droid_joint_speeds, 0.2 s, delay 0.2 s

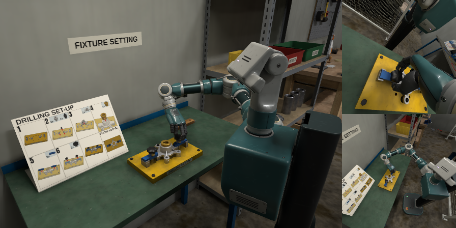R joints 104 54 -107 90 132 -101 -116, 450 -227 96, 0 1 -100, -89 46 0, 41, tips 15 19 124, 24 75 125, 6 75 125, -10 40 66, -21 39 60. Torso joints 621. Base. Camera -58 656 678, 48 -77 -42, -85 -53 0

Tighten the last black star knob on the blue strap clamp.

[0.01, 0.02, 0.01, 0.02, -0.01, 0.05, 0.05, 0.75, 0.003, 0.022, -0.004, 0.004, -0.024, -0.004, -0.001, -0.001, -0.003, 0.000, 0.000, -0.005, -0.001, 0.005, -0.005, 0.000, 0.000, 0.000, 0.00]
